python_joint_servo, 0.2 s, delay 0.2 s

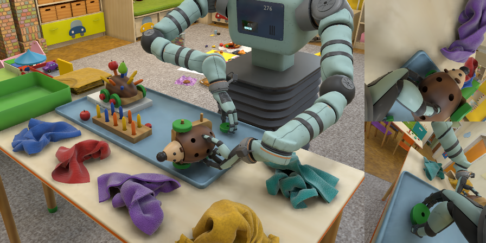R joints 70 30 -78 110 57 -67 61, 396 76 26, 0 0 -100, 51 86 0, 46, tips 13 10 104, 20 69 106, 5 69 105. L joints 55 38 -31 49 142 -86 115, 626 156 87, 10 -98 19, -2 19 98, 34, tips 14 -7 104, 14 -69 105, 6 -38 53. Torso joints 192. Base. Camera 1278 658 609, -66 -58 -47, -66 75 -1
right.servo_j([1.222, 0.519, -1.359, 1.924, 0.987, -1.177, 1.059])
right.gripper.move(0.046)
right.move_thumb(0.013, 0.010, 0.104)
right.move_index(0.020, 0.069, 0.106)
right.move_middle(0.005, 0.069, 0.105)
left.servo_j([0.962, 0.658, -0.545, 0.861, 2.486, -1.508, 2.010])
left.gripper.move(0.034)
left.move_thumb(0.014, -0.007, 0.104)
left.move_index(0.014, -0.069, 0.105)
left.move_middle(0.006, -0.038, 0.053)
torso.move(0.192)
base.move(0.000, 0.000, 0.000)

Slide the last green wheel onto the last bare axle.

right.servo_j([1.400, 0.527, -1.285, 1.805, 1.246, -1.164, 0.923])
right.gripper.move(0.032)
right.move_thumb(0.014, 0.021, 0.103)
right.move_index(0.019, 0.065, 0.105)
right.move_middle(0.005, 0.062, 0.104)
left.servo_j([0.960, 0.658, -0.543, 0.864, 2.484, -1.504, 2.003])
left.gripper.move(0.018)
left.move_thumb(0.014, -0.036, 0.098)
left.move_index(0.016, -0.045, 0.102)
